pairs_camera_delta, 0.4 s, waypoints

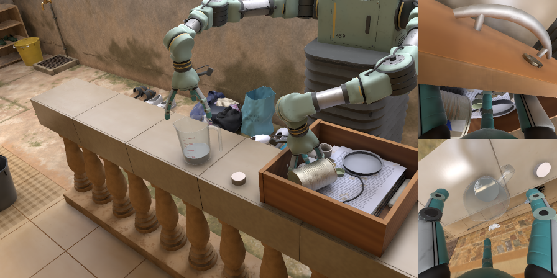R -65 -102 1338, 12 83 54, -13 56 -82, 142, tips 0 -82 147, 71 41 147, -71 41 147. L 319 86 1239, 35 74 57, -19 -54 82, 56, tips 0 10 147, 75 -44 144, -10 -6 146. Camera 842, -12 -83 -55

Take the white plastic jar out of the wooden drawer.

R: position x=+0 y=+0 z=+0 index index_x=+0 index_y=+0 index_z=+0 middle middle_x=+0 middle_y=+0 middle_z=+0 | L: position x=+0 y=+0 z=+0 grip=-2 thumb thumb_x=+0 thumb_y=+0 thumb_z=+0 index index_x=-4 index_y=+3 index_z=+2 middle middle_x=+0 middle_y=+0 middle_z=+0
